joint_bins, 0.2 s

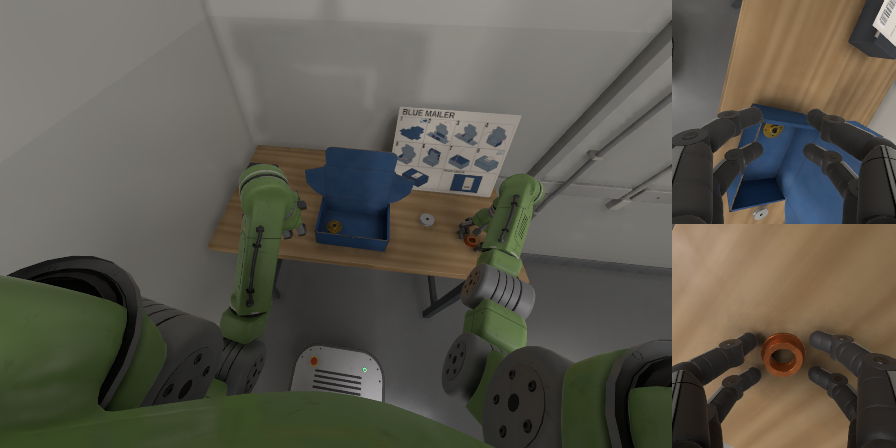R joints 24 17 47 36 43 -124 -25, 561 -411 887, 0 0 -100, 72 70 0, 45, tips 18 -31 147, 18 31 147, -18 31 146, -18 -31 146. L joints -9 -48 87 95 46 -141 -101, 443 174 1071, 45 7 -89, 83 33 44, 39, tips 18 27 147, 18 -27 147, -18 -28 147, -18 27 147. Torso joints 738. Base. Head 8 56. Camera 103 9 1572, 55 8 -83, 14 -99 0

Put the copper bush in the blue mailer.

128 128 128 128 128 128 128 72 128 131 128 128 125 128 128 126 128 128 131 128 128 128 128 128 128 128 128 79 128 128 128 128 128 128 128 128 128 128 128 128 128 128 128 128 128 128
